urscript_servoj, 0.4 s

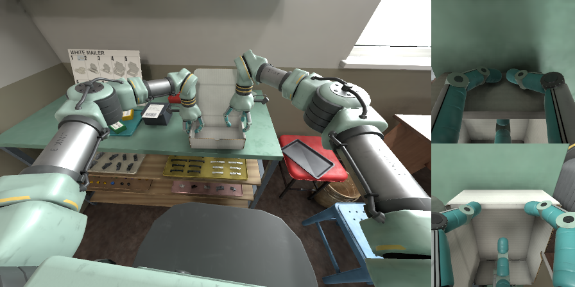R joints 96 5 -93 51 -120 112 35, 620 -34 85, -1 -1 -100, -91 42 0, 67, tips 0 -42 146, 36 20 146, -36 21 147. L joints 94 24 -102 67 -113 99 46, 616 182 25, 0 0 -100, 82 57 0, 11, tips 0 14 143, 11 -5 142, -13 -8 143. Torso joints 253. Base. Head 7 46. Camera 106 10 489, 69 8 -72, 12 -99 0
servoj([1.6754, 0.0787, -1.6305, 0.8974, -2.0962, 1.9527, 0.6137]) # right
rq_move(134) # right
set_thumb([0.000, -0.042, 0.146]) # right
set_index([0.036, 0.020, 0.146]) # right
set_middle([-0.036, 0.021, 0.147]) # right
servoj([1.6459, 0.4255, -1.7778, 1.1663, -1.9737, 1.7238, 0.8104]) # left
rq_move(235) # left
set_thumb([0.000, 0.014, 0.143]) # left
set_index([0.011, -0.005, 0.142]) # left
set_middle([-0.013, -0.008, 0.143]) # left
set_torso([0.253])
set_base([0.000, 0.000, 0.0000])
set_head([0.1165, 0.8048])

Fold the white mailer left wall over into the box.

servoj([1.7002, 0.0916, -1.6097, 0.9534, -2.0963, 1.9633, 0.6532]) # right
rq_move(143) # right
set_thumb([0.000, -0.036, 0.147]) # right
set_index([0.034, 0.020, 0.148]) # right
set_middle([-0.031, 0.018, 0.147]) # right
servoj([1.6441, 0.4262, -1.7769, 1.1691, -1.9749, 1.7211, 0.8140]) # left
rq_move(255) # left
set_thumb([0.000, 0.004, 0.139]) # left
set_index([-0.001, -0.001, 0.136]) # left
set_middle([0.003, 0.002, 0.135]) # left
set_base([0.000, 0.000, 0.0004])
